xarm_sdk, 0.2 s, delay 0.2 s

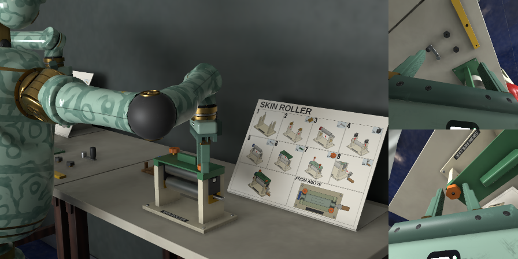R 380 -430 163, 0 0 -100, 56 83 0, 39. L 400 298 233, 0 -1 -100, -71 70 -1, 110. Base. Camera -495 -1299 547, 68 70 -23, 71 -70 -1
right.set_servo_cartesian([380.3, -430.2, 162.6, 179.9, -0.2, 146.0])
right.set_gripper_position(300)
left.set_servo_cartesian([400.2, 297.9, 233.1, -179.5, -0.5, -134.8])
left.set_gripper_position(850)
base.move(0.0, 0.0, 0.0)

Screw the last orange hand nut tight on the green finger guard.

right.set_servo_cartesian([380.1, -430.3, 162.3, 179.9, -0.3, 127.6])
right.set_gripper_position(0)
base.move(0.0, 0.1, 0.0)
